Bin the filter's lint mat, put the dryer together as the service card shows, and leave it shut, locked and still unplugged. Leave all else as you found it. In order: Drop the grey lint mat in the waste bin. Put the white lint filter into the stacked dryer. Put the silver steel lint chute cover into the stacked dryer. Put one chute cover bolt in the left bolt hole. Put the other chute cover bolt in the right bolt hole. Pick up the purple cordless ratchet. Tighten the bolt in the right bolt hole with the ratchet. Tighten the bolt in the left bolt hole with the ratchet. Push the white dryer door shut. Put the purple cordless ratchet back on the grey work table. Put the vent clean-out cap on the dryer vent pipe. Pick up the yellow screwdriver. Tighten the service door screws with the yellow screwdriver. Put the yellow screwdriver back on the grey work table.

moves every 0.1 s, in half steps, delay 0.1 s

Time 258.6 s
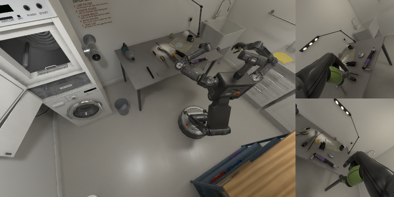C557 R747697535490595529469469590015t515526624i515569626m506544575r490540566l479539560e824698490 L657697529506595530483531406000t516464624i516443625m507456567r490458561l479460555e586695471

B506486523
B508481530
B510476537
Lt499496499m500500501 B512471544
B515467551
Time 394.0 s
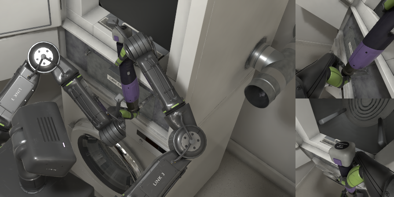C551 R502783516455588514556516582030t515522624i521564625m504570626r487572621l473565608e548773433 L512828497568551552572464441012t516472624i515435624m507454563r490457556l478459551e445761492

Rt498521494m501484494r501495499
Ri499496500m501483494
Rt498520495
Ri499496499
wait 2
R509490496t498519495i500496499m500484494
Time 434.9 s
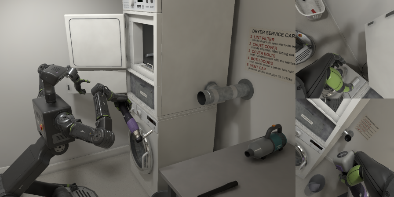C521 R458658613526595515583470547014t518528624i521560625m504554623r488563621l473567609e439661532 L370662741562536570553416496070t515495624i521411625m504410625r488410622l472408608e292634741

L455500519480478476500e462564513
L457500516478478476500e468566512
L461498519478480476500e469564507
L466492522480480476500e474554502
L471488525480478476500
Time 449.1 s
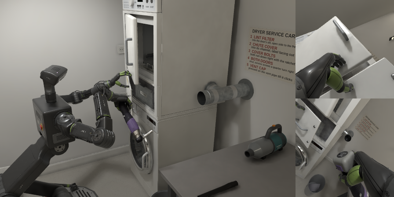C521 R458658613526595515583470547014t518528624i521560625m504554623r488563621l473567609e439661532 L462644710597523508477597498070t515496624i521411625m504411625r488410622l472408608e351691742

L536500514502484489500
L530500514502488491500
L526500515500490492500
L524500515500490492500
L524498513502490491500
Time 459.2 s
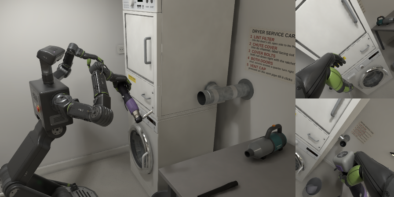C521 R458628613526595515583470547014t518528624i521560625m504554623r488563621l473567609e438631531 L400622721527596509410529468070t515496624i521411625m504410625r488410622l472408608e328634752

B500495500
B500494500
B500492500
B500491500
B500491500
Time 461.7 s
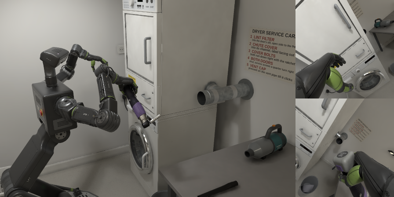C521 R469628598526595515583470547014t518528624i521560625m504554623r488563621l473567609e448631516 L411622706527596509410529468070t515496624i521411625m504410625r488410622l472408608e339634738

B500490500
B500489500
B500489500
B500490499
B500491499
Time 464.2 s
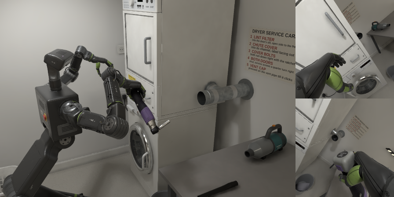C521 R480628581526595515583470547014t518528624i521560625m504554623r488563621l473567609e459631500 L423622689527596509409529469070t515496624i521411625m504410625r488410622l472408608e351634722

B501491500
R496492501 B500491500
B500492500
B500494500
B500495500
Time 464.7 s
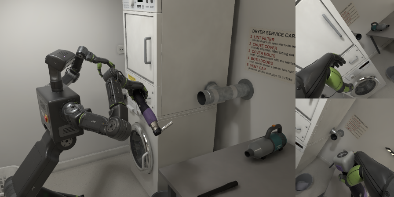C521 R483628577526595515583470547014t518528624i521560625m504554623r488563621l473567609e462631496 L425622686527596509409529469070t515496624i521411625m504410625r488410622l472408608e354634718

hold
B500498500
hold
B500499500
B500498500
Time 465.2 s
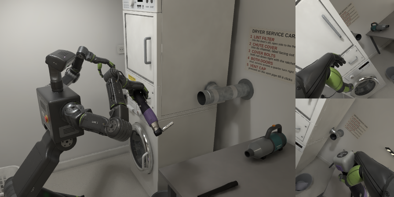C521 R483628577526595515583470547014t518528624i521560625m504554623r488563621l473567609e463631495 L426622685527596509409529469070t515496624i521411625m504410625r488410622l472408608e354634717

B500495500
B500494500
B500493499
B500492499
B500491500
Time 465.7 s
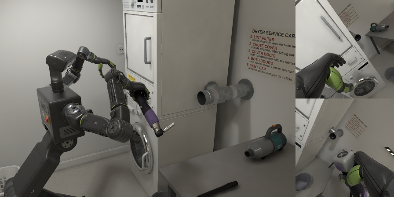C521 R485628573526595515583470547014t518528624i521560625m504554623r488563621l473567609e464631492 L428622682527596509409529469070t515496624i521411625m504410625r488410622l472408608e356634714

B500490500
B500490500
B501490500
B501490500
B500490499
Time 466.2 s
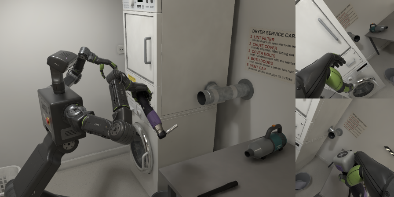C521 R488628569526595515583470547014t518528624i521560625m504554623r488563621l473567609e467631488 L431622678527596509409529469070t515496624i521411625m504410625r488410622l472408608e360634710

B500490499
B500491500
B500493500
B500494500
B500495500
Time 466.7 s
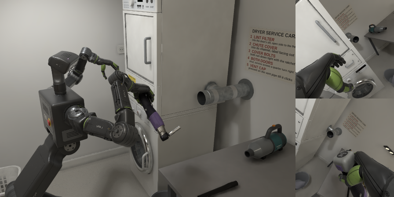C521 R491628565526595515583470546014t518528624i521560625m504554623r488563621l473567609e470631484 L434622674527596509409529469070t515496624i521411625m504410625r488410622l472408608e362634706

B500496500
hold
hold
B500499500
B500497500
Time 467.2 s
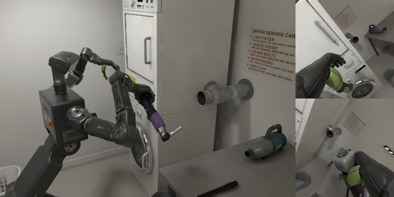C521 R491628564526595515583470547014t518528624i521560625m504554623r488563621l473567609e470631483 L434622673527596509409529469070t515496624i521411625m504410625r488410622l472408608e363634705

B500496500
B500494500
B500493500
B500492500
B500491499
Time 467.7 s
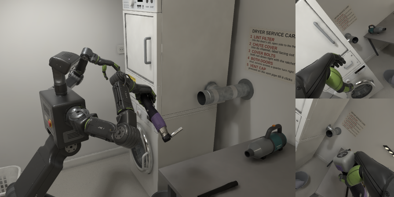C521 R493628562526595515583470547014t518528624i521560625m504554623r488563621l473567609e472631480 L436622670527596509409529469070t515496624i521411625m504410625r488410622l472408608e365634703

B500490499
B500490500
B501490500
B501490500
B500490500
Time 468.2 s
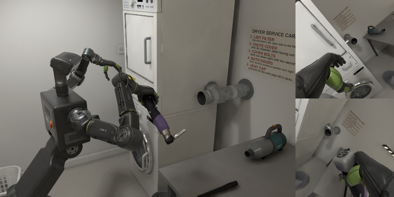C521 R496628557526595515583470546014t518528624i521560625m504554623r488563621l473567609e475631476 L440622666527596509409529469070t515496624i521411625m504410625r488410622l472408608e368634698

B500490500
B500491500
B500493500
B500494499
B500495499
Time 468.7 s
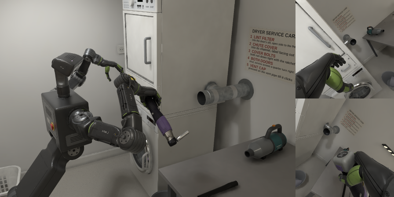C521 R499628553526595515583470546014t518528624i521560625m504554623r488563621l473567609e478631472 L442622662527596509409529469070t515496624i521411625m504410625r488410622l472408608e371634695

B500496500
hold
hold
B500499500
B500497500
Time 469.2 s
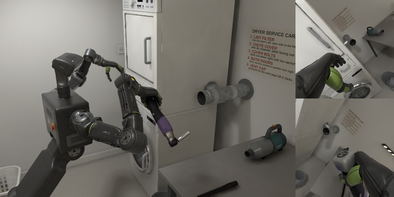C521 R499628552526595515583470546014t518528624i521560625m504554623r488563621l473567609e478631471 L443622661527596509409529469070t515496624i521411625m504410625r488410622l472408608e371634694

B500496500
B500494500
B500493500
B500492500
B500491499
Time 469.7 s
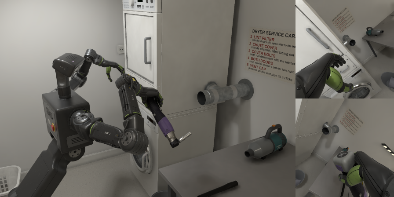C521 R501628549526595515583470546014t518528624i521560625m504554623r488563621l473567609e480631468 L445622658527596509409529469070t515496624i521411625m504410625r488410622l472408608e373634691

B500490499
B500490500
B501490500
B501490500
B500490500
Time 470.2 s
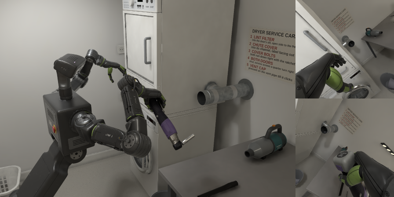C521 R504628545527595515583470546014t518528624i521560625m504554623r488563621l473567609e483631464 L448622654527596509409529470070t515496624i521411625m504410625r488410622l472408608e377634687

B500490500
B500491499
B500492499
B500494500
B500495500
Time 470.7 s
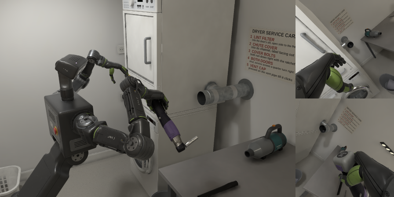C521 R507628541526595515583470546014t518528624i521560625m504554623r488563621l473567609e486631460 L451622650527596509409529470070t515496624i521411625m504410625r488410622l472408608e379634683

B500497500
B500498500
hold
B500499500
B500497500
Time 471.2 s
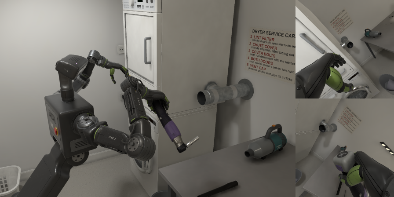C521 R507628540527595514583470546014t518528624i521560625m504554623r488563621l473567609e486631459 L451622649527596509409529470070t515496624i521411625m504410625r488410622l472408608e380634682

B500495500
B500494500
B500493500
B500492500
B500491500
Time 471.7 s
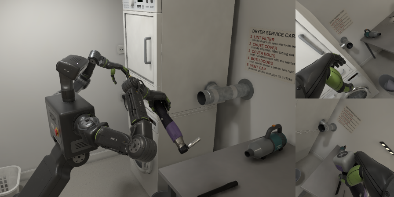C521 R509628537526595514583470546014t518528624i521560625m504554623r488563621l473567609e488631456 L453622646527596509409529470070t515496624i521411625m504410625r488410622l472408608e382634679

B500491499
B500490499
B500490500
B501490500
B501490500
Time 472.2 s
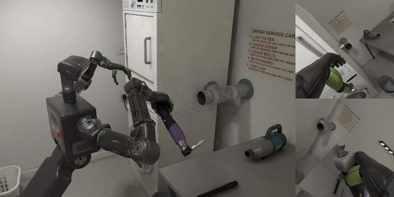C521 R512628532527595514584470546014t518528624i521560625m504554623r488563621l473567609e491631452 L456622642527596509409529470070t515496624i521411625m504410625r488410622l472408608e385634675

B500490500
B500491500
B500493499
B500494499
B500495500
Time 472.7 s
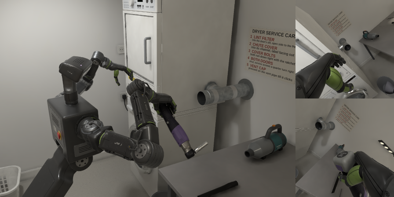C521 R515628529526595514584470546014t518528624i521560625m504554623r488563621l473567609e493631448 L459622638527596509409529470070t515496624i521411625m504410625r488410622l472408608e388634671

B500496500
hold
hold
B500499500
B500497500
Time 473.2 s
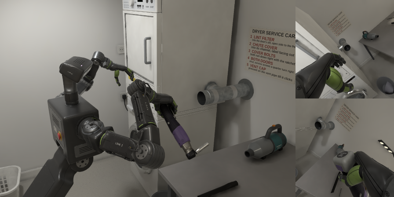C521 R516628528527595514584470546014t518528624i521560625m504554623r488563621l473567609e494631447 L460622637527596508409529470070t515496624i521411625m504410625r488410622l472408608e388634670

B500496500
B500494500
B500493500
B500492500
B500491500
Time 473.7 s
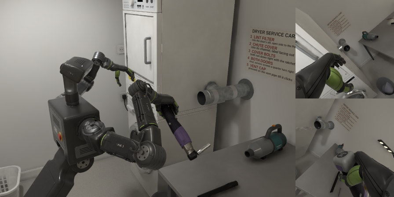C521 R517628525527595514584470546014t518528624i521560625m504554623r488563621l473567609e496631444 L461622634527596509409529470070t515496624i521411625m504410625r488410622l472408608e390634667

B500490500
B500490500
B501490500
B501490500
B500490499
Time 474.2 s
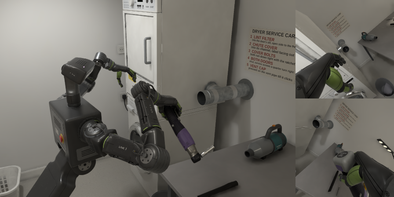C521 R521628521527595514584470546014t518528624i521560625m504554623r488563621l473567609e499631440 L465622630528596509409529470070t515496624i521411625m504410625r488410622l472408608e393634663

B500491499
B500491500
B500492500
B500493500
B500495500
